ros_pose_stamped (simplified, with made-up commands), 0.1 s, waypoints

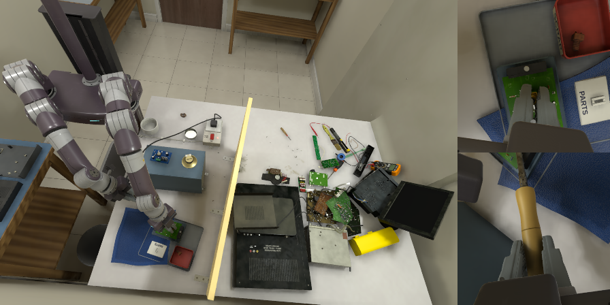R 453 322 93, -4 55 -83, 54 -69 -48, 23. L 563 489 57, 19 29 -94, 83 -55 -1, 8. Base. Camera 761 651 1058, -51 4 -86, -7 99 9
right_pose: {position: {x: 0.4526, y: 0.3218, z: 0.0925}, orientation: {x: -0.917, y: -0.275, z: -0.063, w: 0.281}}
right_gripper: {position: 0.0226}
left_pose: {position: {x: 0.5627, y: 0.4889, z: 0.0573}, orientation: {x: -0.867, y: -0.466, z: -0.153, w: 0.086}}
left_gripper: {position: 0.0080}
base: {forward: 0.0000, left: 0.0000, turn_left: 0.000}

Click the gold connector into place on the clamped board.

right_pose: {position: {x: 0.4527, y: 0.3219, z: 0.0924}, orientation: {x: -0.916, y: -0.279, z: -0.068, w: 0.281}}
right_gripper: {position: 0.0001}
left_pose: {position: {x: 0.5613, y: 0.4877, z: 0.0445}, orientation: {x: -0.867, y: -0.466, z: -0.154, w: 0.086}}
left_gripper: {position: 0.0000}
base: {forward: 0.0006, left: 0.0001, turn_left: 0.000}
